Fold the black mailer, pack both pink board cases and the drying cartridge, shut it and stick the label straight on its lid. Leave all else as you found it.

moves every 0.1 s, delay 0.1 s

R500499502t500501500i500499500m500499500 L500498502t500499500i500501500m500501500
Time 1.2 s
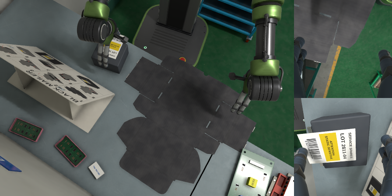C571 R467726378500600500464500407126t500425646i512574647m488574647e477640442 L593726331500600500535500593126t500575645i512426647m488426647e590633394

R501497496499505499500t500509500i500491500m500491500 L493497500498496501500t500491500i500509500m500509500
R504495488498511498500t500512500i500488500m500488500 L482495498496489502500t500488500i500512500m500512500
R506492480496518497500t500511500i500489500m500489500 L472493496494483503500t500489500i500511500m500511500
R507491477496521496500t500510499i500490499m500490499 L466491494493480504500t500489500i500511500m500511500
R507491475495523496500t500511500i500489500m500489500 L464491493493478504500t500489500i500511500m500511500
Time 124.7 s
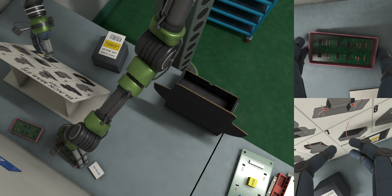C571 R410706363482593467436515575022t500480645i512519647m488519646e468671456 L431748280479594473427503568126t500573646i512428647m488428647e511662342

Lt500497499i500504499m500503499
Lt500497499i500504500m500504500
Lt500502498i500501499m500498499
Lt500499501i500500501m500500501
Lt500495503i500503502m500503502
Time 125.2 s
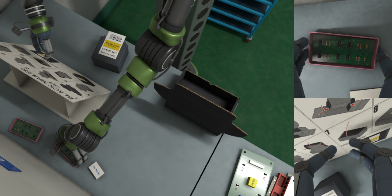C571 R410706363482593467436515575022t500480645i512519647m488519646e468671456 L431748280479594473427503568119t500569645i512433646m488432647e511662342

Lt500489503i500509502m500510502
hold
L501500500
L502499498m500507501
L502497497
L502494498499499500500
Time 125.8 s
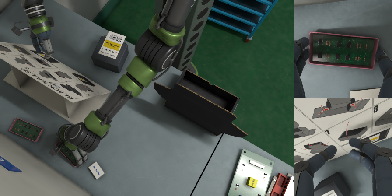C571 R410706363482593467436515575022t500480645i512519647m488519646e468671456 L431748280479594473427503568116t500567646i512434647m488434647e511662341

L501487500
L501477501
L501468501500500500500
L500463501
L501469501
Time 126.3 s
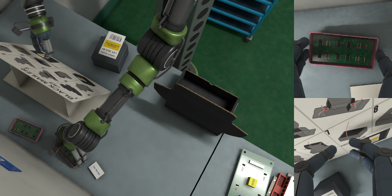C571 R410706363482593467436515575022t500480645i512519647m488519646e468671456 L431742279479594473426503567116t500567646i512434647m488434647e513663343

L500480501
hold
hold
L501498501
hold
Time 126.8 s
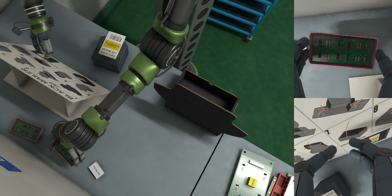C571 R410706363482593467436515575022t500480645i512519647m488519646e468671456 L431734280479594473426503568116t500567646i512434647m488434647e514664345

hold
L503478502501498499500
L505457503503495497500
L507440504504493496500
L508435505504492495500
L508433504504492495500
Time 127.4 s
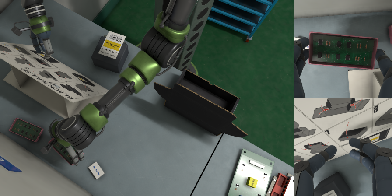C571 R410706363482593467436515575022t500480645i512519647m488519646e468671456 L433721280483595475423503564116t500567646i512434647m488434647e515665346

L507436504504493495500
L505453503503495496500
hold
hold
hold
